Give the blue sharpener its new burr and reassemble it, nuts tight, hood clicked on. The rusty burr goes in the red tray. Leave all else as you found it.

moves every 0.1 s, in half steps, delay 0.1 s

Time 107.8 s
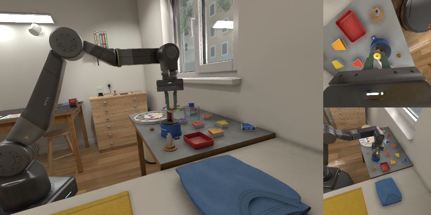C512 R508539417500600500402500479021e418468397

R498498498500390500500
R498498498500390500500
R498498498500390500500
R500498498500390500500
R500498500500390500500
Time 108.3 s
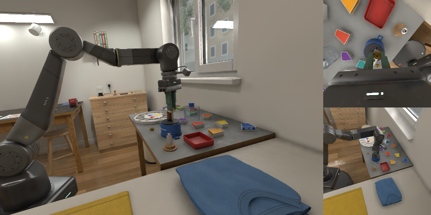C512 R508539417500600500459500409021e418468397

R500498500500390500500
R500498500500390500500
R500498500500390500500
R500498500500390498500
R500498500500390498500
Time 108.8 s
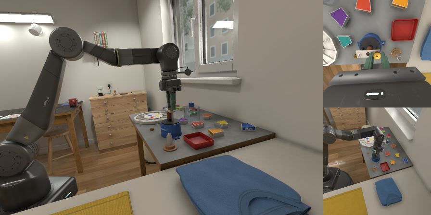C512 R508539416500600500558500418021e418468397

R500498500500390500500
R500498500500388500500
R500498500500388498500
R498498500500390498500
R498498500500390500500
